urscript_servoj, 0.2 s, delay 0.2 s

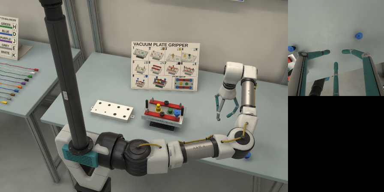R joints 91 67 -74 74 -95 103 -36, 559 -481 134, 0 1 -100, -75 -66 0, 49, tips 0 -31 199, 26 15 199, -27 16 199. Torso joints 316. Base. Camera -538 -441 1246, 69 24 -68, 31 -95 -2
servoj([1.5814, 1.1777, -1.2847, 1.2882, -1.6538, 1.7947, -0.6269])
rq_move(184)
set_thumb([0.000, -0.031, 0.199])
set_index([0.026, 0.015, 0.199])
set_middle([-0.027, 0.016, 0.199])
set_torso([0.316])
set_base([0.000, 0.000, 0.0000])

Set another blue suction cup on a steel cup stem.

servoj([1.5347, 1.1332, -1.2974, 0.9248, -1.7176, 1.6880, -0.9389])
set_thumb([0.000, -0.030, 0.199])
set_index([0.027, 0.015, 0.199])
set_middle([-0.027, 0.015, 0.199])
set_base([0.000, 0.000, 0.0001])
